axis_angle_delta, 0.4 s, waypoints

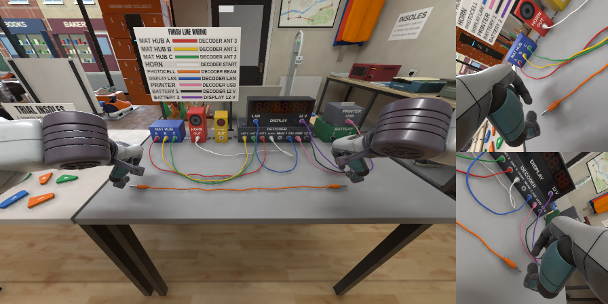R 636 -376 77, 5 -38 -92, 100 -3 7, 6, tips 24 39 133, 27 77 136, 8 54 93. L 632 319 62, 8 38 -92, -100 0 -9, 6, tips 24 -39 133, 26 -77 135, 8 -54 93. Base. Head 0 33. Camera 268 0 393, 84 0 -55, 0 -100 0

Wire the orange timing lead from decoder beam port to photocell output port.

right position: 0.0 -1.5 -1.8; rotation: 0.58 -0.58 -0.58 0.9; gripper: 0.7; thumb: 0.0 0.0 0.0; index: 0.0 0.0 0.0; middle: 0.0 0.0 0.0
left position: 0.0 -0.1 -0.3; gripper: 0.6; thumb: 0.0 0.0 0.0; index: 0.0 0.0 0.0; middle: 0.0 0.0 0.0
base: 0.0 0.0 0.0
